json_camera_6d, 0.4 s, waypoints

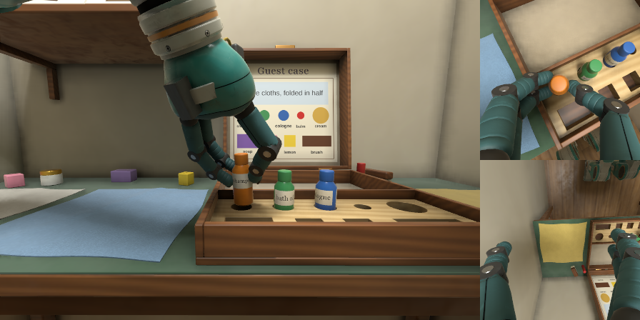R 420 -263 72, 0 99 12, -100 0 0, 126, tips 0 -75 146, 12 74 147, -12 74 147. L 2 15 252, 29 75 60, 87 6 -49, 17, tips 0 17 145, 12 -17 146, -12 -17 146. Base. Head 0 7. Camera 119, 0 -99 -12
{"right": {"position": [0.420, -0.263, 0.072], "rotation": [0.001, 0.119, -0.993, -1.000, -0.001, -0.001], "gripper": 0.126, "thumb": [0.000, -0.075, 0.146], "index": [0.012, 0.074, 0.147], "middle": [-0.012, 0.074, 0.147]}, "left": {"position": [0.002, 0.015, 0.252], "rotation": [0.403, -0.661, 0.633, 0.868, 0.056, -0.494], "gripper": 0.017, "thumb": [0.000, 0.017, 0.145], "index": [0.012, -0.017, 0.146], "middle": [-0.012, -0.017, 0.146]}, "base": [0.000, 0.000, 0.000], "head": [-0.001, 0.119]}

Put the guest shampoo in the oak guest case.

{"right": {"position": [0.420, -0.262, 0.072], "rotation": [0.001, 0.119, -0.993, -1.000, -0.001, -0.001], "gripper": 0.126, "thumb": [0.000, -0.075, 0.146], "index": [0.012, 0.074, 0.147], "middle": [-0.012, 0.074, 0.147]}, "left": {"position": [0.001, 0.017, 0.252], "rotation": [0.432, -0.606, 0.669, 0.867, 0.075, -0.492], "gripper": 0.002, "thumb": [0.000, -0.005, 0.134], "index": [0.012, 0.001, 0.139], "middle": [-0.012, 0.001, 0.139]}, "base": [0.000, 0.000, 0.000], "head": [-0.002, 0.120]}
